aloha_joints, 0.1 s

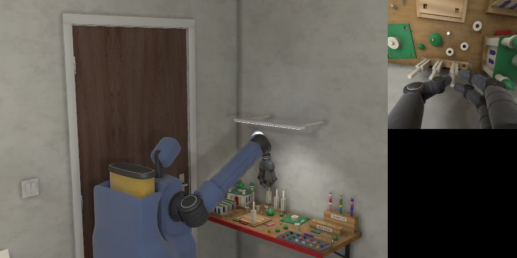R joints 121 7 -123 61 -75 34 52, 987 -36 174, 13 -1 -99, -1 100 -1, 8, tips 0 -13 175, 15 23 178, -15 13 175. Torso joints 462. Base. Camera -1580 -1869 1049, 71 69 -16, 70 -72 -1
[2.113, 0.115, -2.149, 1.067, -1.310, 0.595, 0.904, 0.05, 0.000, -0.013, 0.175, 0.015, 0.023, 0.178, -0.015, 0.013, 0.175, 0.462, 0.000, 0.000, 0.000]

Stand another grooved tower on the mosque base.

[2.155, 0.182, -2.134, 1.227, -1.254, 0.579, 0.817, 0.00, 0.000, -0.009, 0.174, 0.015, 0.023, 0.178, -0.015, 0.008, 0.173, 0.462, 0.000, 0.000, 0.000]
